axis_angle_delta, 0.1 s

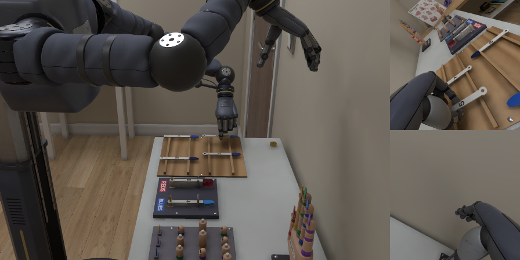R 608 -50 425, 0 0 -100, 100 0 0, 96, tips 15 -12 123, 21 106 124, 4 106 125, -13 107 122, -28 104 102. L 469 323 38, 1 -9 -100, -5 99 -9, 3, tips 15 -33 124, 16 -58 125, 7 -44 72, -10 -40 64, -22 -39 58. Camera 449 -951 699, -5 89 -45, 100 6 0

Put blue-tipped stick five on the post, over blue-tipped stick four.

right position: 0.0 0.0 0.0; rotation: 0.11 -0.35 -0.93 0.1
left position: -0.6 -2.7 2.2; rotation: -0.06 -1.00 0.00 0.5; gripper: 0.0; thumb: 0.0 -0.2 -0.1; index: 0.0 0.2 0.0; middle: 0.0 0.0 0.1; ring: 0.0 0.0 0.1; little: 0.0 0.0 0.0
